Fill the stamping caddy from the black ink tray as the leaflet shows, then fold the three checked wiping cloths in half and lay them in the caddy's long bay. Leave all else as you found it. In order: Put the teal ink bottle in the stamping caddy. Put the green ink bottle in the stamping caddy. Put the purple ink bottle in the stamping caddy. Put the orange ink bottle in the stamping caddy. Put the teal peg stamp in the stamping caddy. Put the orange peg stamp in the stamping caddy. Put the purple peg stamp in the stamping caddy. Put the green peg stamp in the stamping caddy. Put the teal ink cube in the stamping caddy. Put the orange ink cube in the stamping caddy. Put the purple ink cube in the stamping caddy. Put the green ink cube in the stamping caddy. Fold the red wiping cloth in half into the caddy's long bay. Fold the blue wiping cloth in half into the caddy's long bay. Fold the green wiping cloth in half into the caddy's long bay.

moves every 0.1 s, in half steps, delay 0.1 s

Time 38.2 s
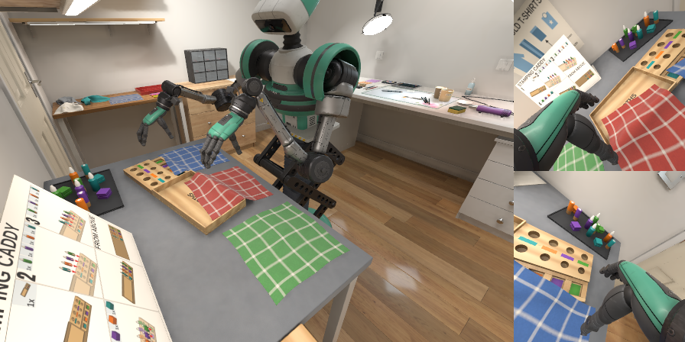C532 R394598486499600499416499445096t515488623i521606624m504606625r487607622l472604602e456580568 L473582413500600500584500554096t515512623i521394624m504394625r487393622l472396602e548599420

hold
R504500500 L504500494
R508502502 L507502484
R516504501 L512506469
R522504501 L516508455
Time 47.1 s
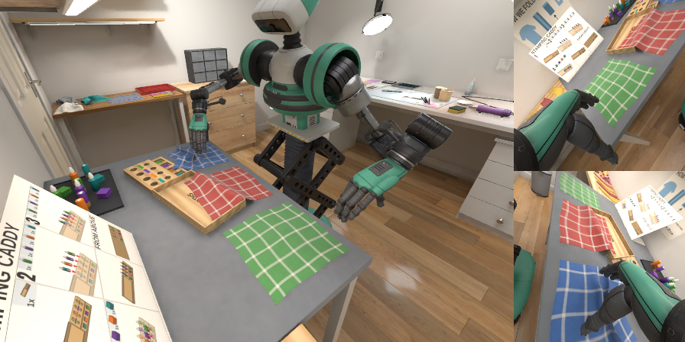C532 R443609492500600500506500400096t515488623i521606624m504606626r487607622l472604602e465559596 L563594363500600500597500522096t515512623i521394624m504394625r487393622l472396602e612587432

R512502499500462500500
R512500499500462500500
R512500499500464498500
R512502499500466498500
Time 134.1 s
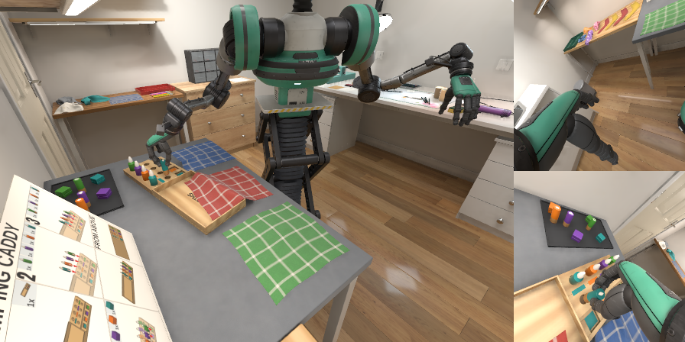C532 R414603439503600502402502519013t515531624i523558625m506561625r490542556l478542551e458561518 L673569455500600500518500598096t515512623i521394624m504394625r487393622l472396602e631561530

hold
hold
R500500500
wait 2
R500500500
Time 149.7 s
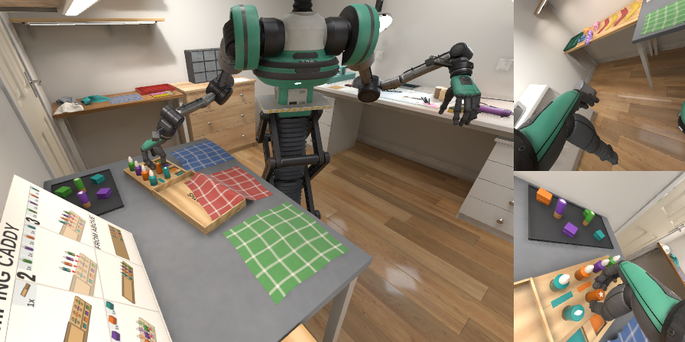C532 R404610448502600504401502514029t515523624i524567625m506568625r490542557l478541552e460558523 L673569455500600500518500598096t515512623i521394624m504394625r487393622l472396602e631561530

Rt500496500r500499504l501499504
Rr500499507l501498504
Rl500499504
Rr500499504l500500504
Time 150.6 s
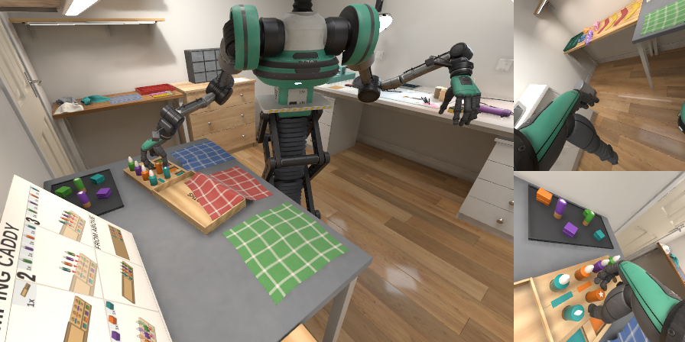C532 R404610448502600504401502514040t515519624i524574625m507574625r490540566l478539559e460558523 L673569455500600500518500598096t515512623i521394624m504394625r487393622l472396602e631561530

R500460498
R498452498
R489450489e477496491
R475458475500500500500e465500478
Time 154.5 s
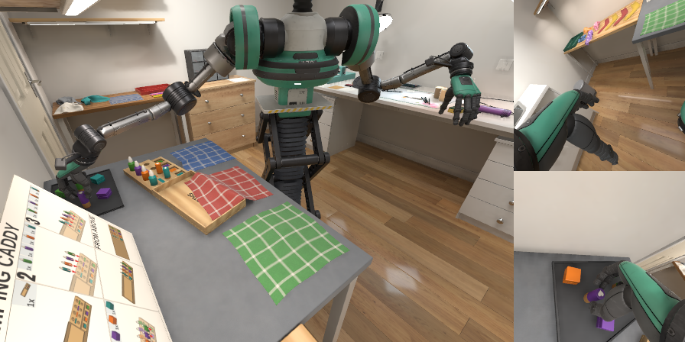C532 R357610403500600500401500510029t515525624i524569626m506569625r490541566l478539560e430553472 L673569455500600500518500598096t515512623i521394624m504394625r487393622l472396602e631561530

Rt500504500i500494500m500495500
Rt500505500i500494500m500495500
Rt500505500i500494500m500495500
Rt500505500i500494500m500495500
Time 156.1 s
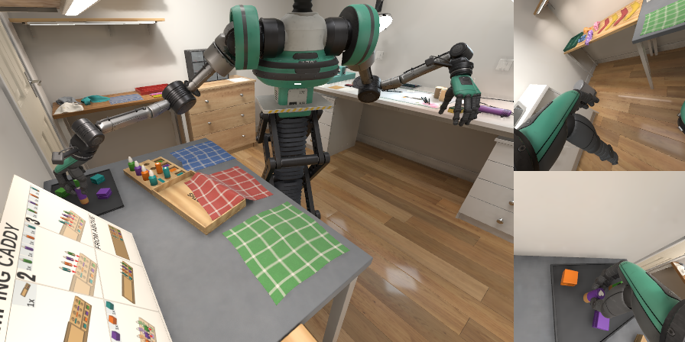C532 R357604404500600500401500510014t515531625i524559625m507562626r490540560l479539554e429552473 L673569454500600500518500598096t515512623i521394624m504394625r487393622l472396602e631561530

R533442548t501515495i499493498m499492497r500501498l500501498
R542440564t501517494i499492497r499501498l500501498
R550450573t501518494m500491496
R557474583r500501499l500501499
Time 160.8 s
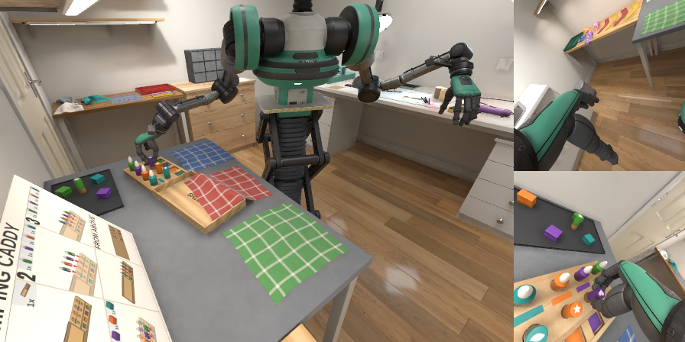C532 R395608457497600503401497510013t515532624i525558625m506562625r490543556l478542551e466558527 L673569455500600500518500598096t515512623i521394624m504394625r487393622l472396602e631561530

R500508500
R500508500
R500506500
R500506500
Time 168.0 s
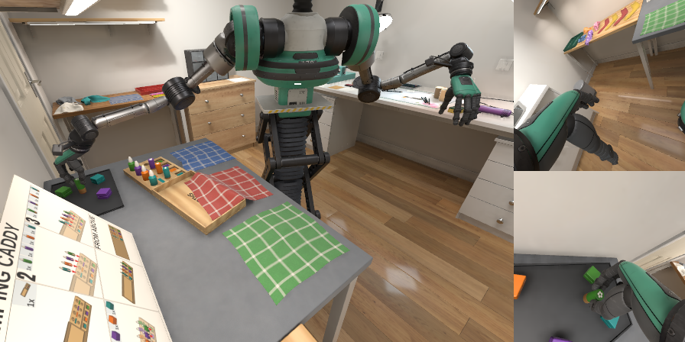C532 R341610424500600500401500510016t515528625i524558626m506561626r490540566l479539559e428550480 L673569455500600500518500598096t515512623i521394624m504394625r487393622l472396602e631561530

Rt501514496i499495498m499493497
R500494500i499494498m499492497r500500497l501501497
R500482500r500500497l501500497
R502466502t501513496m500491496
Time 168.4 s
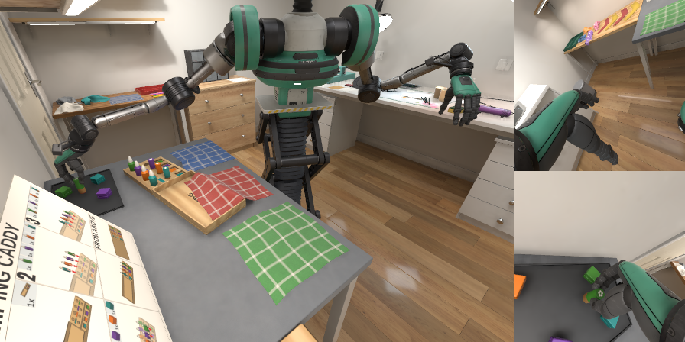C532 R341609424500600500401500510014t515530624i523559625m506560626r490540562l479539556e428550480 L673569455500600500518500598096t515512623i521394624m504394625r487393622l472396602e631561530

R504452504r500500497l500500498
R515444513
R530440530t500514496r500501497l500501498
R547440547t500516496i499493498m499490496
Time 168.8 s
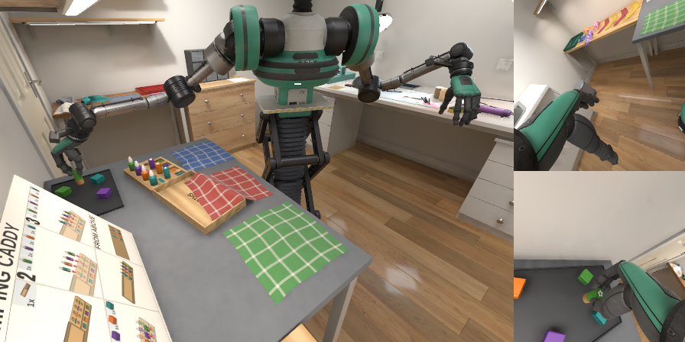C532 R343599426500600500401500510014t516530624i523559625m506560626r490540559l479539553e427550484 L673569454500600500518500598096t515512623i521394624m504394625r487393622l472396602e631561530

R557440561t500518495
R568454570i499493497r499501498l500501499e539514584
R574476576500500498500e551516585
R579494580m500489495e563518585
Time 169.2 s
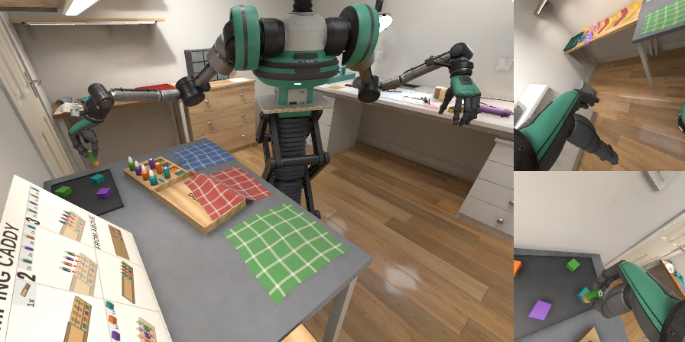C532 R358588440499600500401499510013t515531624i524558625m506560626r490541557l479541552e437554504 L673569455500600500518500598096t515512623i521394624m504394625r487393622l472396602e631561530

R581502582r500502499l500501499e571516582
R581502584
R581500582502500496500
R572512574
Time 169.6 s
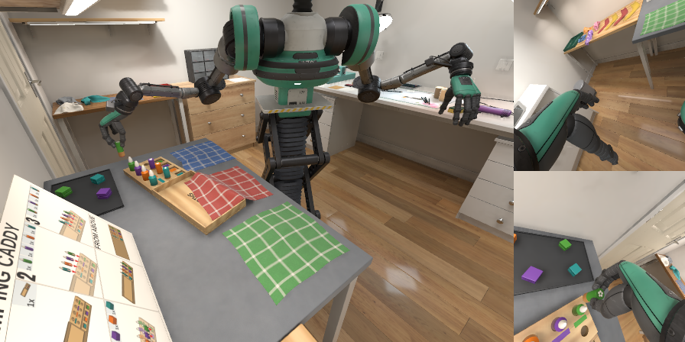C532 R374588457500600500401500510013t515531624i524558625m506560626r490543556l478542551e452556520 L673569455500600500518500598096t515512623i521394624m504394625r487393622l472396602e631561530

R559534559
R540552540
R519560521e537504514
R506554508e518504505
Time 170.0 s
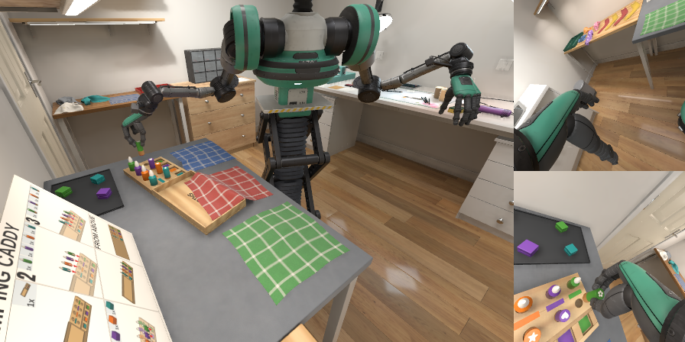C532 R383595466501600500401501510013t515531624i524558625m506560626r490543556l478542551e464557527 L673569455500600500518500598096t515512623i521394624m504394625r487393622l472396602e631561530

R502542502
R502530500
R500522500
R500514500
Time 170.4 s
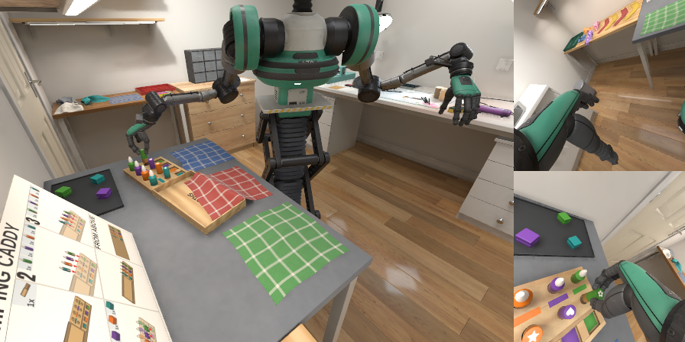C532 R384604466501600501401501510013t515531624i524558625m506560626r490543556l478542551e467558527 L673569455500600500518500598096t515512623i521394624m504394625r487393622l472396602e631561530

hold
hold
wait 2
R500500498
R500500498502500502500
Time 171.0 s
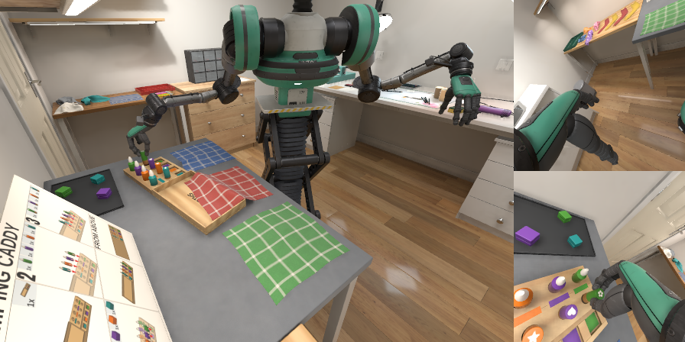C532 R384605466501600500401501510013t515531624i524558625m506560626r490543556l478542551e467558526 L673569455500600500518500598096t515512623i521394624m504394625r487393622l472396602e631561530

hold
R502500498502500500500
R502500498502500500500
R502500498504500500500t500517495m500488494
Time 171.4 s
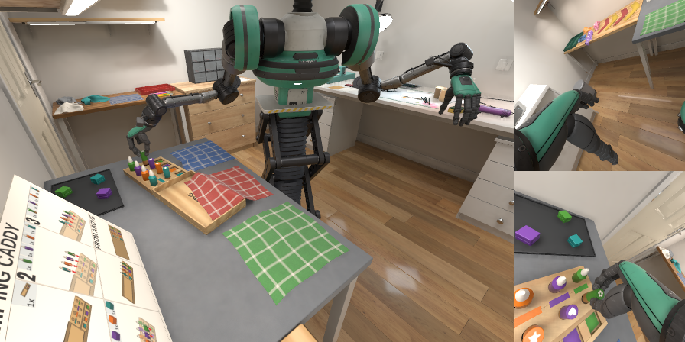C532 R384605466501600502401500510013t515531624i524558625m506560626r490543556l478542551e467559526 L673569455500600500518500598096t515512623i521394624m504394625r487393622l472396602e631561530

hold
R500500500502500500500
R500500500502500502500
hold
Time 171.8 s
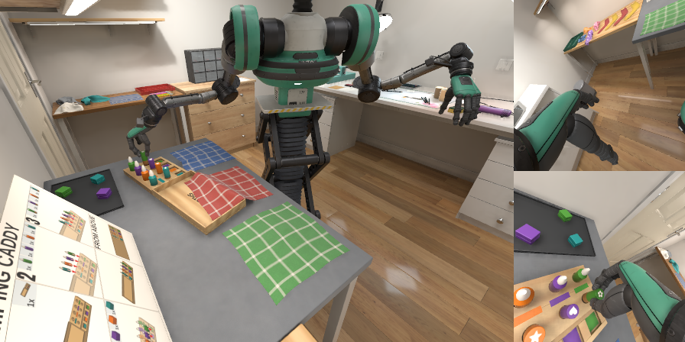C532 R384605466500600504401500510013t515530625i524558625m507560625r490543556l478542551e466559526 L673569455500600500518500598096t515512623i521394624m504394625r487393622l472396602e631561530

R502500498502500500500
R502500498502500500500
R500500498i499495498
R500500500502500500500
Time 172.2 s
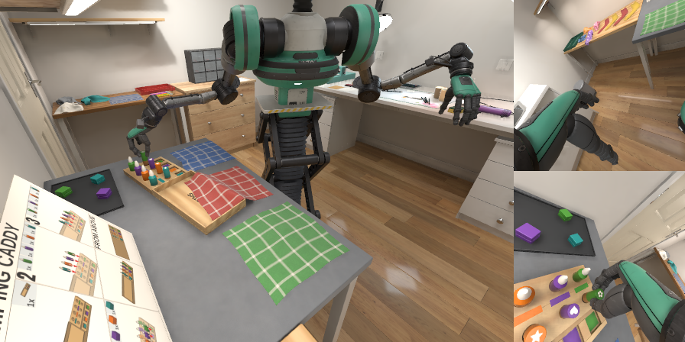C532 R384605465500600505401499510013t515530625i524558625m507560625r490543556l478542551e466559526 L673569455500600500518500598096t515512623i521394624m504394625r487393622l472396602e631561530

R500500500
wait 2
R500500500
R500502502
R500504502
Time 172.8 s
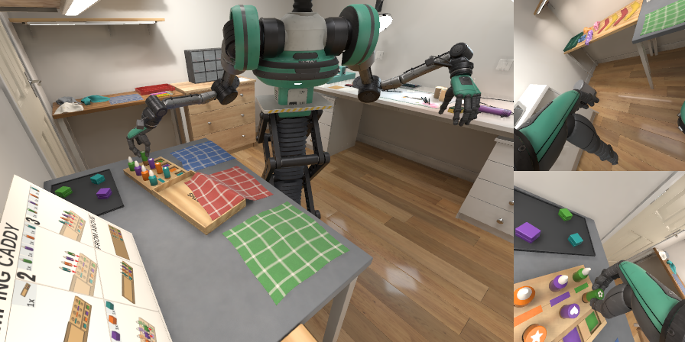C532 R384606466500600506401499510013t515530625i524558624m507560625r490543556l478542551e465559525 L673569455500600500518500598096t515512623i521394624m504394625r487393622l472396602e631561530

R500506500
R500506500
R500504500
R500504500
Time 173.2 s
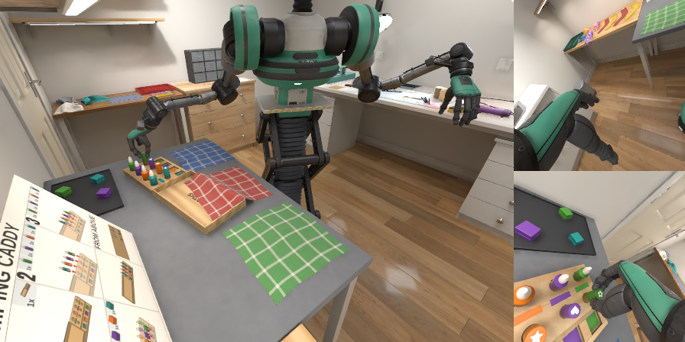C532 R384607466500600506401499510013t515530625i524558624m507560625r490543556l478542551e466559525 L673569455500600500518500598096t515512623i521394624m504394625r487393622l472396602e631561530

R500504500
hold
hold
R500500500
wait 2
R500502500
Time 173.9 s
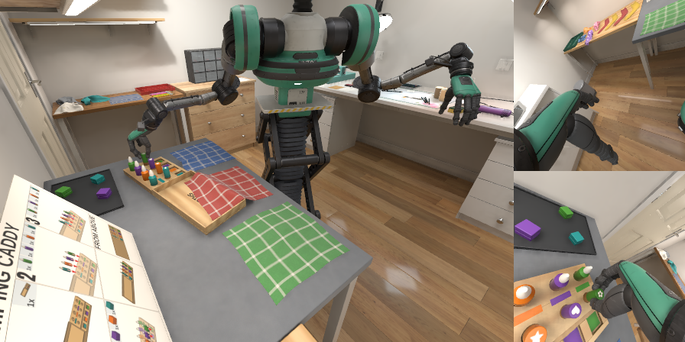C532 R384607466500600506401499510013t515530625i524558624m507560625r490543556l478542551e466559525 L673569455500600500518500598096t515512623i521394624m504394625r487393622l472396602e631561530

R500506500t501518494i498496499m498488494
R500508500
R500508500
R500506500
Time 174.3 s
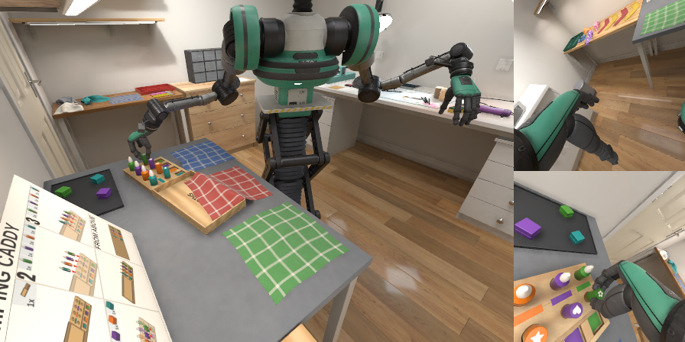C532 R384609466500600506401499510013t516531624i523559625m506560625r490543556l478542551e466559525 L673569455500600500518500598096t515512623i521394624m504394625r487393622l472396602e631561530

R500506500
hold
hold
Rt500513497m500490496
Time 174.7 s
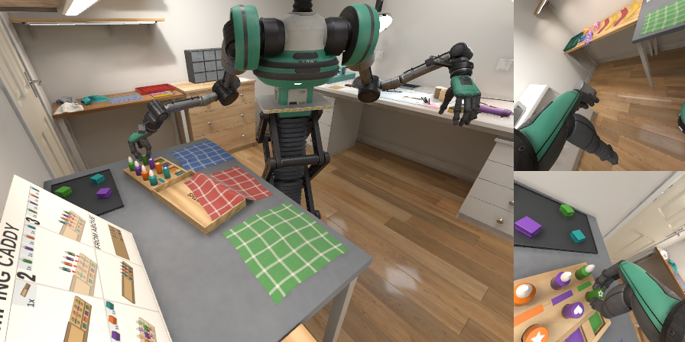C532 R384610466500600506401499510013t516531624i523559625m505560625r490543556l478542551e466560525 L673569455500600500518500598096t515512623i521394624m504394625r487393622l472396602e631561530

Rt500504499i500498500m500497499
Rt500499500i500501500m500501500
Rt500499500i500502500
Rt500499500i500502500m500502500
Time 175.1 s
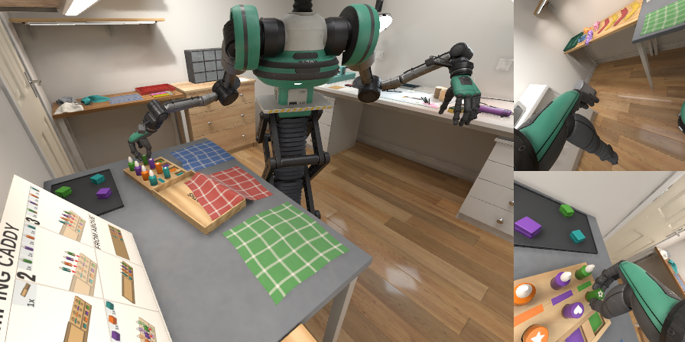C532 R384610466500600506401499510016t516529625i523560625m505561626r490543556l478542551e466560525 L673569455500600500518500598096t515512623i521394624m504394625r487393622l472396602e631561530

Rt500498500i500503500m500502500
Rt500495500i500507500m500507500r500499501l500499501
Rt500490500i500512500m500512500r500499502
Rt499492500m501510500r500498506l500499504
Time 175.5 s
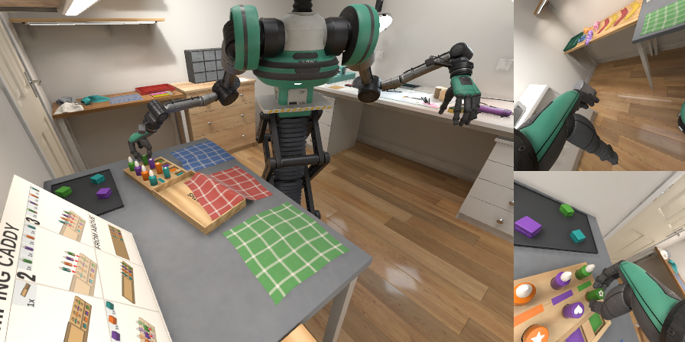C532 R384610466500600506401499510028t516524625i523567625m505568626r490542557l478541551e466560525 L673569455500600500518500598096t515512623i521394624m504394625r487393622l472396602e631561530

Ri500507500r500499504l500499503
Rr500497505l501498506
Rr500498503l501499504
Rr500499503l501499504
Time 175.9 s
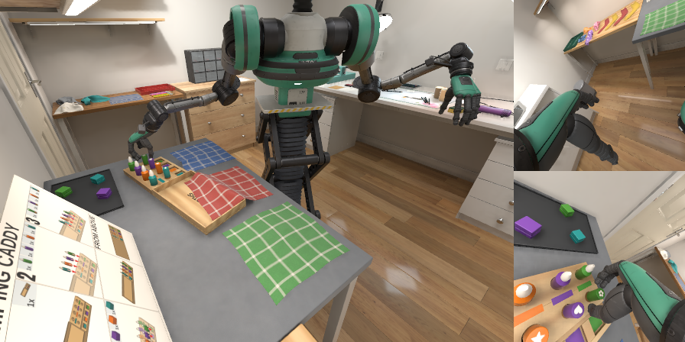C532 R384610466500600506401499510040t515519625i523574625m506574626r490539563l479539557e466560525 L673569455500600500518500598096t515512623i521394624m504394625r487393622l472396602e631561530

Rr500500502
Rl500500502
Rr500501501
Rr500501501
Rr500501501
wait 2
R500490500
R500478500
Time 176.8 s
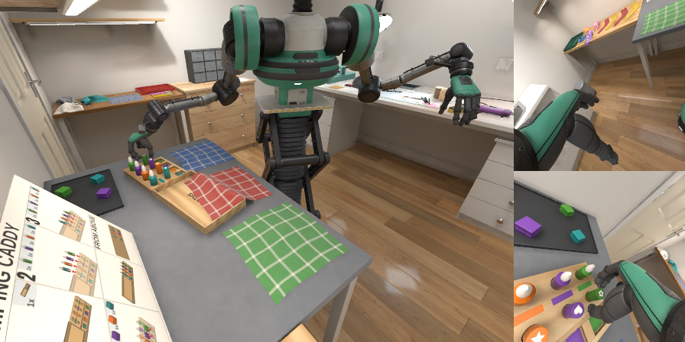C532 R384610466500600506401499510040t515519625i523574625m506574626r490540566l479539560e466560525 L673569455500600500518500598096t515512623i521394624m504394625r487393622l472396602e631561530

R500464500
R498454498e486488507
R490450493500502500500e476490501
R477454485500506500500e467496488
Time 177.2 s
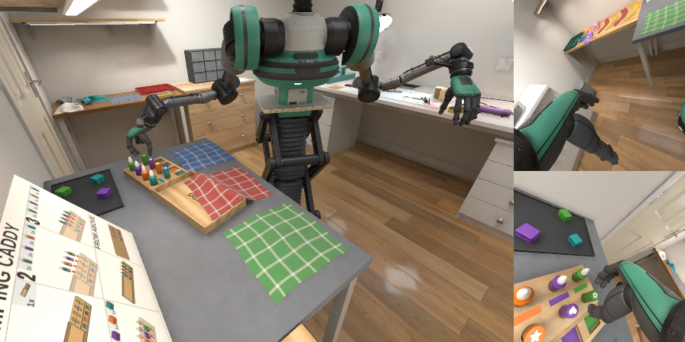C532 R384602466500600506401499511040t515519625i523574625m506574626r490540566l479539560e464558526 L673569455500600500518500598096t515512623i521394624m504394625r487393622l472396602e631561530

R456472470498510500500e452506465
R438490457496514500500e439508445
R423502450496518500500e430510432
R415502445498520500500e428504422
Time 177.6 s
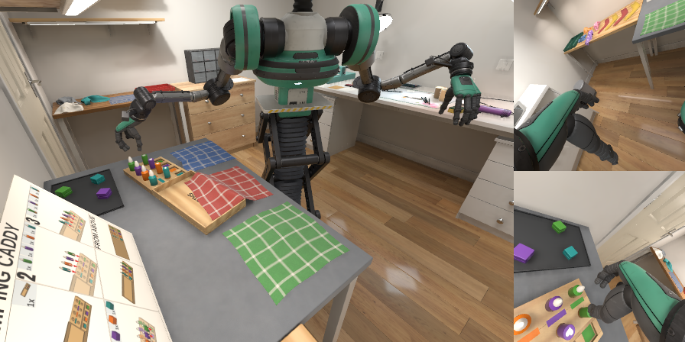C532 R374597459500600504402499519040t515519625i523574625m506574626r490540566l479539560e452559516 L673569455500600500518500598096t515512623i521394624m504394625r487393622l472396602e631561530

R415504445498520502500e431498418
R417508447496518502500e439492419
R429524454496516502500e452492429
R442536463498514502500
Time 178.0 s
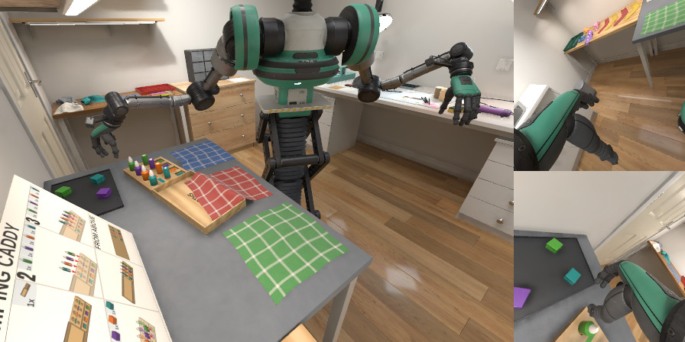C532 R358598449501600502405500530040t515519625i523574625m506574626r490540566l479539560e441558503 L673569454500600500518500598096t515512623i521394624m504394625r487393622l472396602e631561530

R454536473498510502500
R465530478498508502500
R477524483
R483516489500502502500
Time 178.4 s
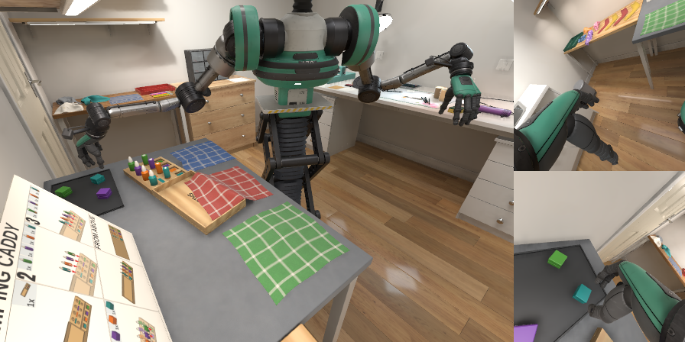C532 R348605443501600500408501538040t515519625i523574625m506574626r490540566l479539560e435557491 L673569454500600500518500598096t515512623i521394624m504394625r487393622l472396602e631561530

R492508494500502502500
hold
hold
hold
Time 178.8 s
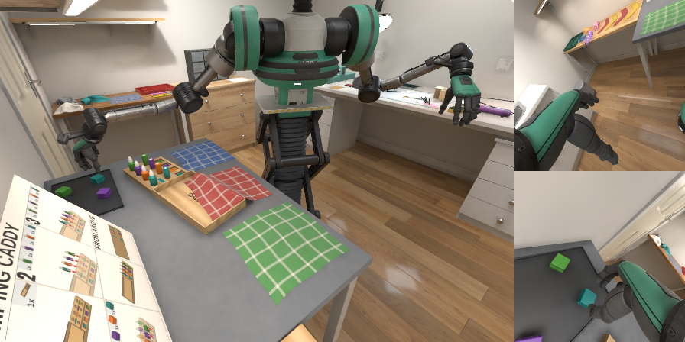C532 R345607441500600500408500540040t515519625i523574625m506574626r490540566l479539560e433556488 L673569454500600500518500598096t515512623i521394624m504394625r487393622l472396602e631561530

R502508502t500496500i500505500m500505500
R502518500t500494500i500506500m500507500
R502526500
R500526500
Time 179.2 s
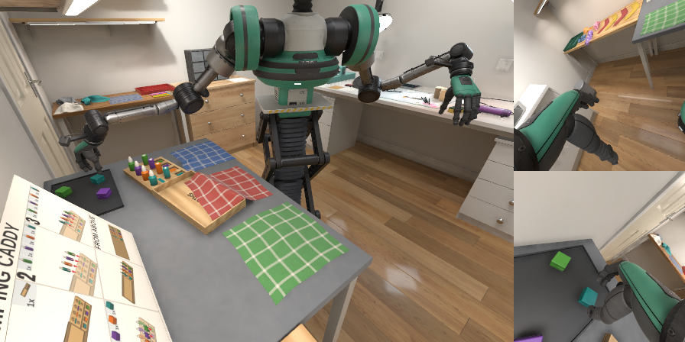C532 R346609441500600500408500540049t515515625i523579625m506579626r490540566l479539560e434557488 L673569455500600500518500598096t515512623i521394624m504394625r487393622l472396602e631561530

R500526500
R500526500
R500522500
R502518500
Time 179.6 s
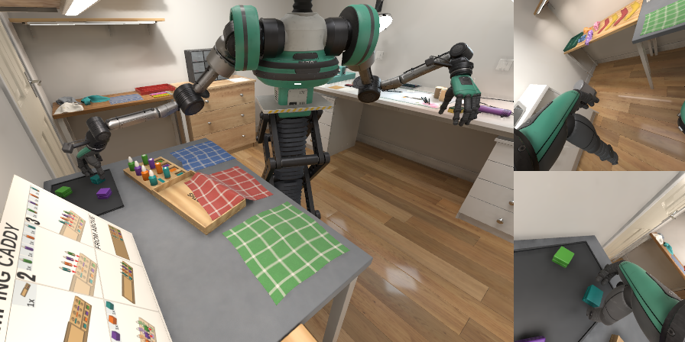C532 R346615441500600500408500540052t515513625i523580625m506581626r490540566l479539560e435558486 L673569455500600500518500598096t515512623i521394624m504394625r487393622l472396602e631561530

R502510500
R500504500
hold
hold
Rt500505500i500497500m500496500
